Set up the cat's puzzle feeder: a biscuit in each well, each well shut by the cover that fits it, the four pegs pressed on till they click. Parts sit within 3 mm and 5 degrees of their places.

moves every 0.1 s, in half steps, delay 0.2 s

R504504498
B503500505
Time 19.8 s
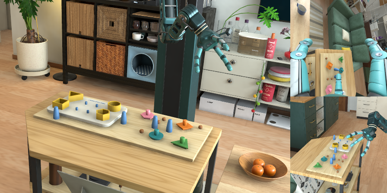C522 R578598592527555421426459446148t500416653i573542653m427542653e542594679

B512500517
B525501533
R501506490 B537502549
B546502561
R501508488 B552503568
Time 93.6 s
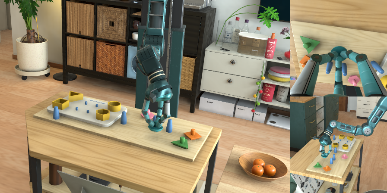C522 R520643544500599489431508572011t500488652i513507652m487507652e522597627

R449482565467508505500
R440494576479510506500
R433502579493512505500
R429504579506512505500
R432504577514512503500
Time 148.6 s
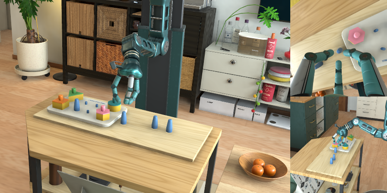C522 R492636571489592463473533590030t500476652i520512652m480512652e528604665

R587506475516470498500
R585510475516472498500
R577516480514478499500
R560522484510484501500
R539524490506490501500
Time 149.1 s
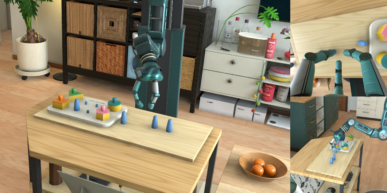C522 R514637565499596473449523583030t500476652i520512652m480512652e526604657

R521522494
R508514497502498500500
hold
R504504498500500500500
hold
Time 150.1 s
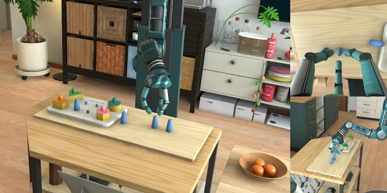C522 R520642563500598478444518581030t500476652i520512652m480512652e525604653

R505528494528500501500
R504526496524500503500
R502526498516500502500
R502524498
R502516500
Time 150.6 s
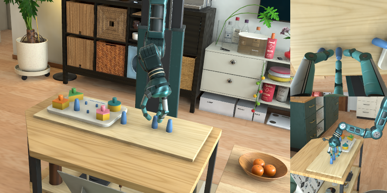C522 R520649563500600498443501582030t500476652i520512652m480512652e524602643

R502508498
hold
hold
hold
hold
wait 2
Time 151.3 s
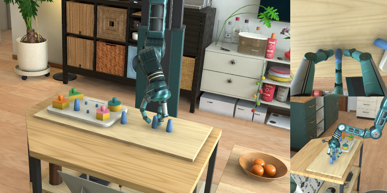C522 R520651563500600500443500582030t500476652i520512652m480512652e524602641

R502504498
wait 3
Rt500505500i497498500m504498500
hold
Rt500505500i496498500m504498500
Rt500505500i496498500m504498500
Rt500505500i496498500m504498500
Rt500505500i496498500m504498500
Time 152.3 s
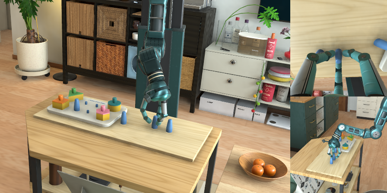C522 R520651563500600500443500582022t500481652i518510652m483510652e524602641

Rt500501500i499500500m501500500
Rt500512494i485492492m515491491
Rt500523485i472484479m529483478
Rt500531478i464479468m537479467
Rt500528482i467481472m533481472
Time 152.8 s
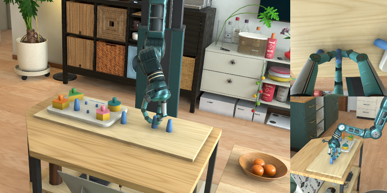C522 R520651563500600500443500582015t500485652i514508652m486508652e524602641

Rt500521487i473484480m527484480
Rt500520488i474485481m526485481
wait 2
R504488500498500500500
R502470500496500500500
R498450502486500501500
R493438505476500501500
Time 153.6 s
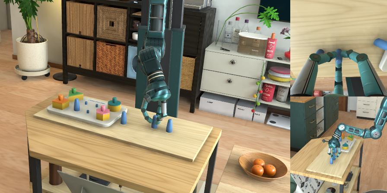C522 R520650563500600499443501582013t500486651i514508651m487508651e524602642

R483434510470498501500t500522487i472484480m528484480
R468440513466498502500t500525484i469482475m531482475
R446460516465498506500t500527482i466481472m534481472
R426478518469498511500t500529480i465480469m535480469
R409494521480498514500
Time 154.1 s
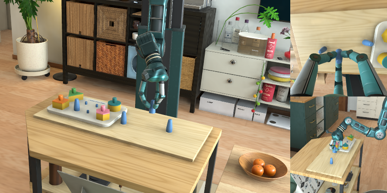C522 R515635564499597477442519580013t500486651i514508651m487508651e525604651

R401500522492498515500t500524486i470483477m530483477
R397504521501500514500t500521487i472484479m528484479
R395504519506500515500t500524485i469482476m531483476
R397502519513500511500t500527482i466481472m534481472
R398502517517498508500t500529481i465480470m535480470
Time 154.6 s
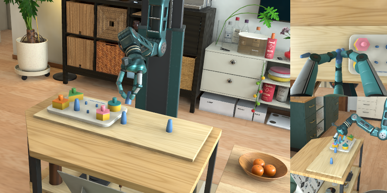C522 R491631570490592462438524575013t500486651i514508651m487508651e525604658

R406502514526498501500
R416504511533498493500t500528481
R427510508535500490500
R437520507532500487500
R453534505526500487500
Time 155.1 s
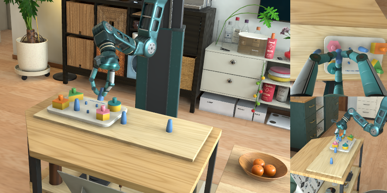C522 R465631575488597478436509576013t500487651i514508651m487507651e510601645

R472542503519498488500
R488538503513498491500
R498528500508500497500
R504516500t500526483i467481473m533482473
R506506499t500521488i473485480m527485481
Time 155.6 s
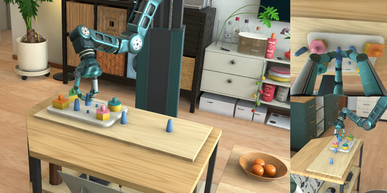C522 R453639578500600499436501577013t500487651i514508651m487507651e497595634

Rt500520488i474485481m526486481
hold
Rm526486481
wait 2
R504510498
R504520498
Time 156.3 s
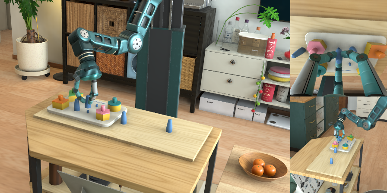C522 R453641578500600500436500577013t500486651i514508651m487508651e497595634

R504522498
R506520499
R504516500
R504514500
R504512500t500523486i470483477m530484478
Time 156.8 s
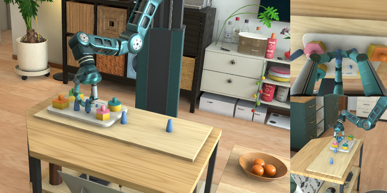C522 R454645578500600500436500577013t500486651i514508651m487508651e498595634

Rt500526484i467481473m533482474
Rt500528481i464480469m535481470
Rm535481470
Rm535481470
R504512498m535481470
R504516498
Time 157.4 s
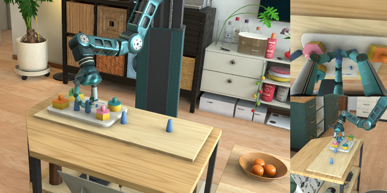C522 R453646578500600500436500577013t500487651i514508651m487507651e498595635

R504520500
R504524500
R504524500
R504518498
R504518498
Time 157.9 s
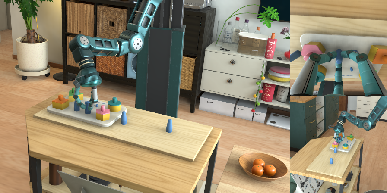C522 R454648578499600500436500577013t500487651i514508651m487507651e498595635

hold
R504512498
R504506498
R504502498
R504498498
hold
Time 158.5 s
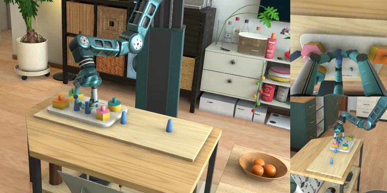C522 R454648578499600500436500577013t500487651i514508651m487507651e498595635

R504498498t500526483i467481473m533481473
Rt500527482i467481472m534481472
Rt500529481i465480470m535480470
Rt500522486i472484479m528484479
Rt500508496i489494494m511494494
Rt500499500i501500500m500500501
Rt500499500m499500500
Rt500499500i501501500m499501500
Rt500498500i501501500m499501499
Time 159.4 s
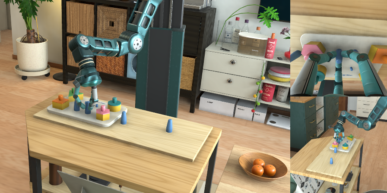C522 R454647578500600500436500577016t500485652i515509652m486508652e498595635

Rt500494500i504502500m496502499
R504502500t500494500i504503500m495503499
Rt500495500m496502500
Rt500497501m498501501
hold
hold
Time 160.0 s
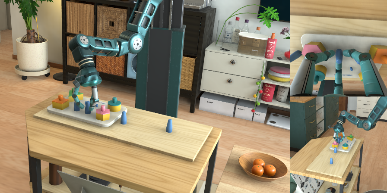C522 R454647577500600500436500577028t500478652i520511652m480511651e498595635

hold
hold
R504500500
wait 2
R504502500
hold
R504496500
R504470500
R504446498
R508450497498498502500
R519470496496498504500
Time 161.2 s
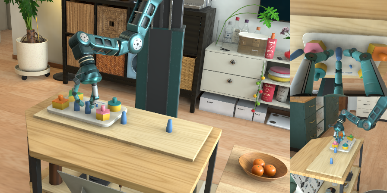C522 R453643578500600500436500577030t500476653i520512652m480512652e498595635

R531488495489496507500
R541496492481494512500
R549502493474492515500
R553504494472492517500
R557504492470490517500
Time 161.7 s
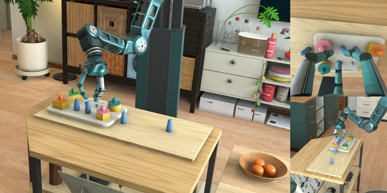C522 R459637576493599489434504575030t500476653i520512652m480512652e502598638

R560504488472488515500
R568504485487484507500
R575504480504482498500
R571504477517484492500
R563508476523486488500
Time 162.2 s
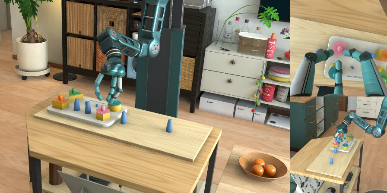C522 R474637573485594469425510565030t500476653i520512652m480512652e517603650

R554512480523488488500
R546518485519492492500
R533520491513494495500
R521520496508496499500
R510514497
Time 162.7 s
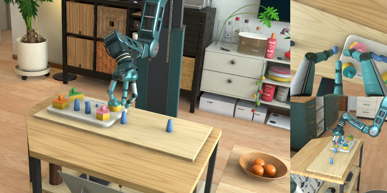C522 R488639569495599484419505559030t500476653i520512652m480512652e515602642

hold
hold
hold
hold
R504514498506500499500
R502528496513500495500
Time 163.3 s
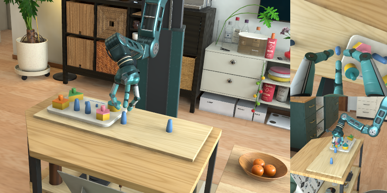C522 R490641568496599487418504558030t500476653i520512652m480512652e516601641

R503536494517500494500
R502538496519500496500
R502536498514500497500
R504530498
R504518500
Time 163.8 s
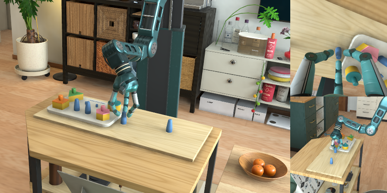C522 R490649568500600499419500558030t500476653i520512652m480512652e513600636

R504508500
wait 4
R502502498
hold
hold
R504502498
hold
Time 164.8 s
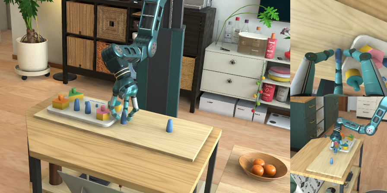C522 R490651568500600500419500558030t500476653i520512652m480512652e513599635

Rt500503500i499499501m502499500
Rt500505500i497498501m504498500
Rt500505500i496498500m504498500
Rt500505500i495497500m504498500
Rt500505500i495497500m504498500
Rt500505500i495497500m504498500
Rt500501500i499499500m502499500
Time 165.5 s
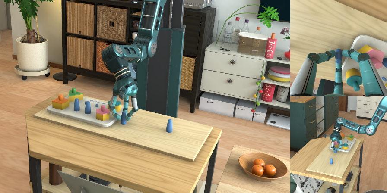C522 R490651568500600500419500558021t500482653i517510653m484510652e513599635

Rt500512494i485491491m515491492
Rt500523485i471483478m528484479
Rt500531478i462478466m537479467
Ri463479467
Rt500529480m535480469
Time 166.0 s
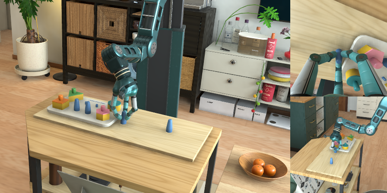C522 R490651568500600500419500558013t500486652i514508652m487508652e513599635

Rt500528481i464479468
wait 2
R502486500498502500500
R502470500494504501500
R497458506485508504500
R493454513479512508500
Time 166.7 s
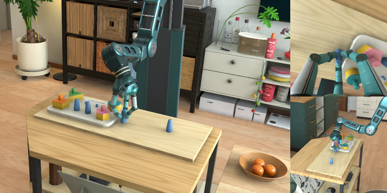C522 R490649568500600498419501559013t500487651i514508652m487508651e513599636

R483456524473514509500
R477462530469516509500
R468476539469518511500
R459486542475522511500
R453496545487524505500
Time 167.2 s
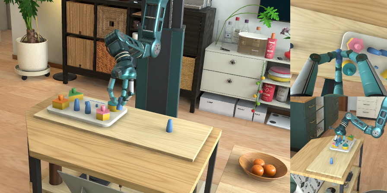C522 R485638573492597476426510567013t500487651i514508652m487508651e518603648

R449500545502526498500
R449502541517524492500
R452504535526520487500
R454506531528518485500
R459508530528516485500
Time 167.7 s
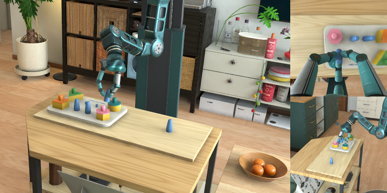C522 R471636585487596477442511580013t500487651i514508652m487508651e521604656

R465512526524514486500
R471516523519510488500
R482520516513508491500
R493522507509506495500
R500516502
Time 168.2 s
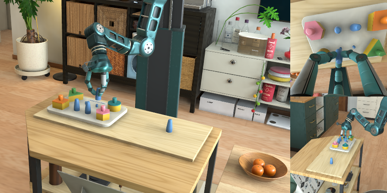C522 R461639593499600498453502588013t500487651i514508652m487508651e510602648

hold
hold
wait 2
R504512496502500502500
R504520496502500504500
R504524496
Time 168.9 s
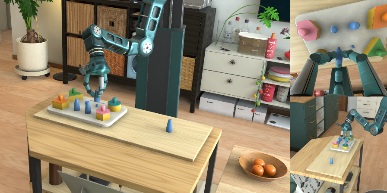C522 R460641594500600500455500589013t500487651i514508652m487508651e509602648

R504520498
R504518498
R504514498
R504512498
Rm535481469
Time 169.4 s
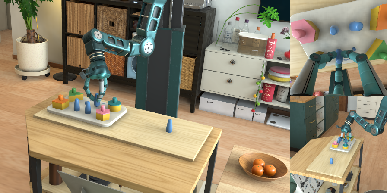C522 R460645594499600500455499589013t500487651i514508652m487507651e510602648

Rm535481469
Rm535481469
Rm535481470
R504512498m535481470
R504518498m535481470
R504520498m536481470
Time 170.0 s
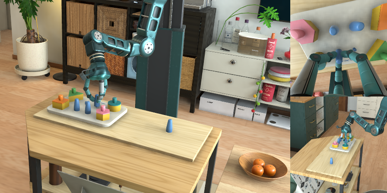C522 R460646594498600500455499589013t500487651i514508652m487507651e510602648

R504524498t500528482i463479468m536481470
R504524498m536481470
R504518498t500529481i464479469m535480470
hold
hold
